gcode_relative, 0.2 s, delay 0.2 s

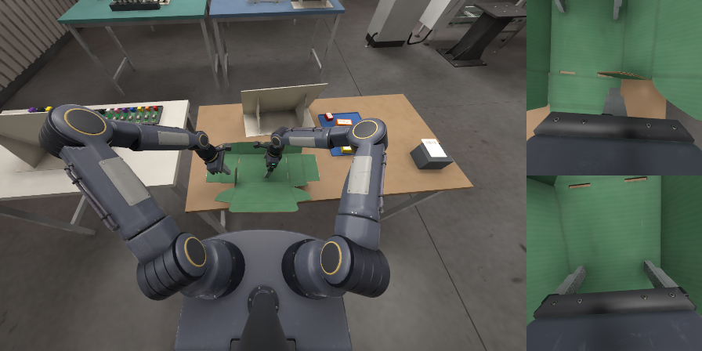R 527 -14 17, 0 26 -97, 100 1 0, 108. L 458 166 74, -3 -36 -93, -100 -1 4, 0. Base. Head 0 60. Camera 39 1 775, 50 0 -87, 0 -100 0

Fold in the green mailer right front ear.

T1 G91 G1 X0.3 Y-0.1 Z-0.2 A0.0 B0.0 C0.0 S108.1
T2 G91 G1 X43.6 Y11.7 Z11.3 A1.5 B-0.1 C0.1 S0.0
